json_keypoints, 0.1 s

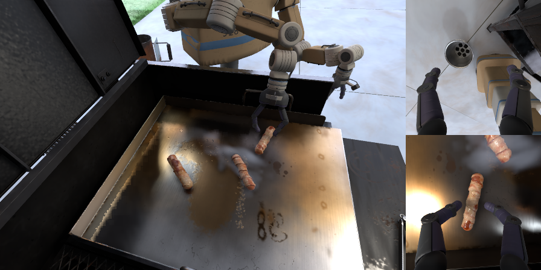R 532 -187 233, 26 -32 -91, -77 -64 0, 43, tips 0 -30 146, 0 30 147. L 452 281 111, 0 0 -100, 0 -100 0, 126, tips 0 75 146, 0 -74 147. Camera 944 -624 806, -64 29 -71, 47 88 -6
{"right": {"points": [501.1, -149.2, 342.4, 556.5, -167.0, 232.8, 507.8, -207.3, 233.0], "thumb": [0.0, -30.3, 146.1], "index": [0.0, 29.5, 146.9]}, "left": {"points": [452.1, 280.8, 231.3, 451.9, 207.7, 111.3, 451.9, 353.8, 111.2], "thumb": [0.0, 74.6, 146.0], "index": [0.0, -74.1, 146.5]}}

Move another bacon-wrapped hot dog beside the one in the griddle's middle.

{"right": {"points": [502.0, -149.2, 315.0, 554.4, -169.8, 205.5, 511.6, -204.9, 205.6], "thumb": [0.0, -24.3, 146.1], "index": [0.0, 22.5, 146.9]}, "left": {"points": [452.1, 280.8, 231.2, 451.9, 207.8, 111.2, 452.0, 353.9, 111.2]}}
